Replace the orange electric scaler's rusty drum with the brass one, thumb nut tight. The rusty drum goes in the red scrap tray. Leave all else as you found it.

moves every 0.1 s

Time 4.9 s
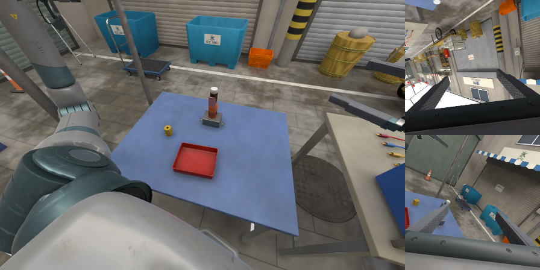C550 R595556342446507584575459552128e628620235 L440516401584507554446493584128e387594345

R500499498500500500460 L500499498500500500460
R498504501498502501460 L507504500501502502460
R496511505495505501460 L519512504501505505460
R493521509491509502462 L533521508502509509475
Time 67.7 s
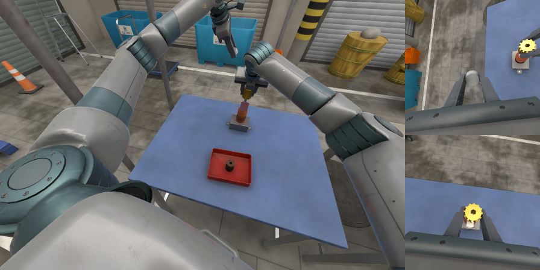C550 R558602404517584552595500469039e591561298 L542570443546583532492540409036e449546372

R500526498
R500526498
R500522498
R500516498
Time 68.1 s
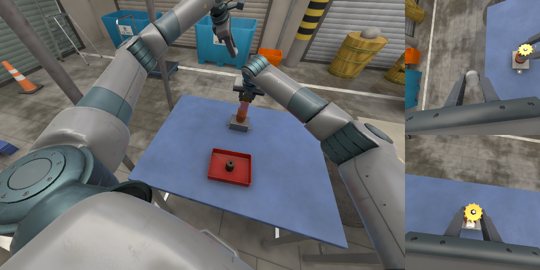C550 R558612404517584551595500469039e591567297 L542570443546583532492540409036e449546372

R500508498
hold
hold
hold
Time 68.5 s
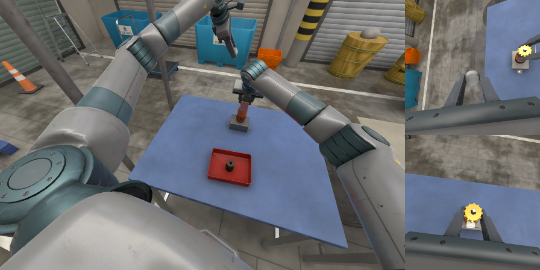C550 R558614404517584552595500469039e591568297 L542570443546583532492540409036e449546372

R500501498500500500519
hold
hold
hold
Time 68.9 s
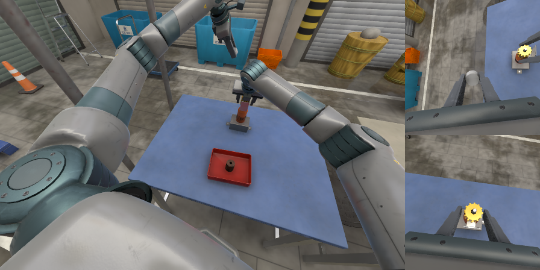C550 R557614404517584552595500469058e591568297 L542570443546583532492540409036e449546372

R499493495 L502500493498499501500
R497483489 L505505484496498504500
R497473480 L510511473493496508500
R498466471 L515516462490494512500
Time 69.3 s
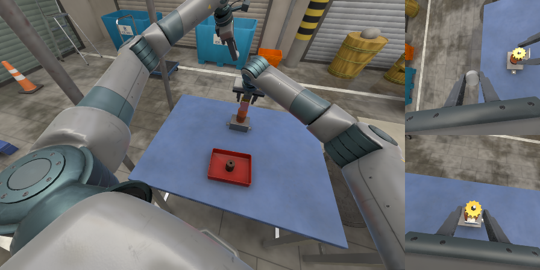C550 R557609400517584552595500469058e594566296 L544572437540587529493534406036e451545372

R505473462 L518519455488493514500
R516488455 L518521452487493515500
R525506450 L517521451487492515500
R531516448 L518521451486492515500
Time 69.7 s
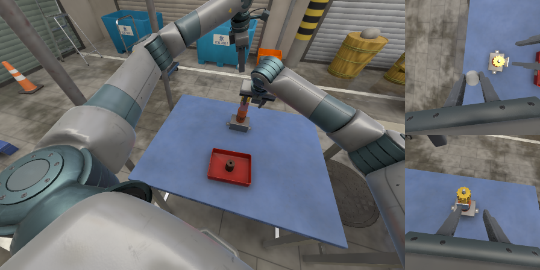C550 R562605385517583553595500469058e606567291 L550580421522596517498518402036e462544372

R532520449 L518521450486492516500
R532521451 L517520451487492515500
R528519456 L514522457489493513500
R522516465 L510525468492495510500
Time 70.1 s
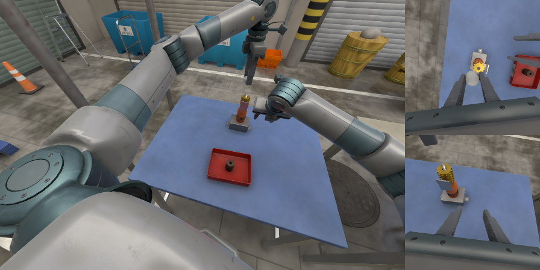C550 R572612369517583553595500469058e620574279 L555588406504600504505504400036e476544370

R513510477 L506527480494497506500
R506505488 L503526490
L500523496
L499519498
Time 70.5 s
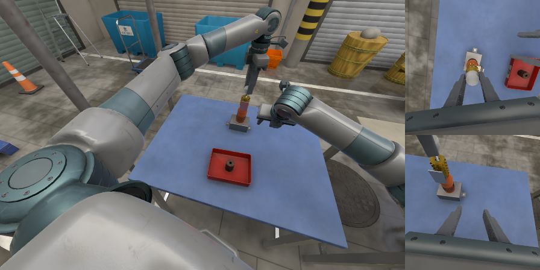C550 R574614365517584552595500469058e624576274 L556598402500600500507500400036e480549369

L500514499
L500512498
L500510498
hold
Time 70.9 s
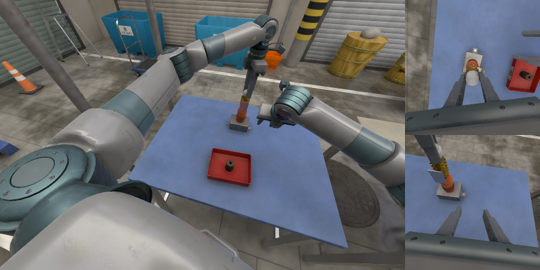C550 R575614365517584552595500469058e624576274 L556602402500600500507500400036e479552369

L500501499
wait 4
R500499500
hold
R500499500
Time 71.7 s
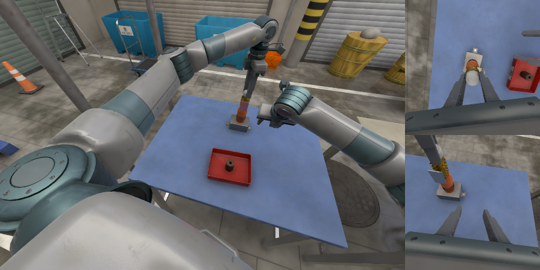C550 R575614365517584552595500469058e624576275 L557602402500600500507500400036e480552369

hold
hold
L500500499500523500500
L500501499500546500500
L500501499500563500500
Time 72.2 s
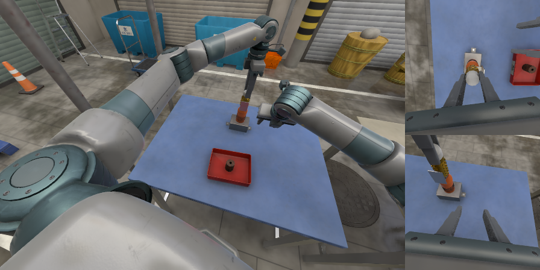C550 R575614365517584552595500469058e624576275 L557602402500600500484500401036e480551370

L500501499500568500500
L500501499500569500500
L500501499500569500500
L500501499500569500500
